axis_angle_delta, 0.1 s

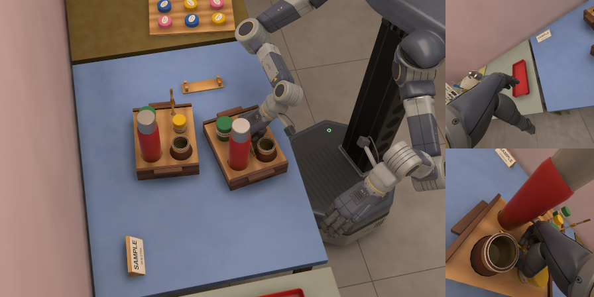R 502 35 53, -3 -7 -100, 98 -20 -2, 2, tips 18 35 105, 18 58 107, 7 45 64, -10 42 58, -22 41 52. L 486 462 261, 0 0 -100, -100 0 0, 96, tips 15 12 123, 21 -106 124, 4 -106 125, -13 -107 122, -28 -104 102. Base. Camera 1120 920 1657, -28 -47 -84, -87 49 1

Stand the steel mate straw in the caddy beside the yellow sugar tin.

right position: 0.0 0.0 0.6; gripper: 0.0; thumb: 0.0 0.2 -0.1; index: 0.0 -0.1 -0.1; middle: 0.0 0.0 0.0; ring: 0.0 0.0 0.0; little: 0.1 -0.1 0.1
left position: 0.0 0.0 0.0
base: 0.0 0.0 0.0
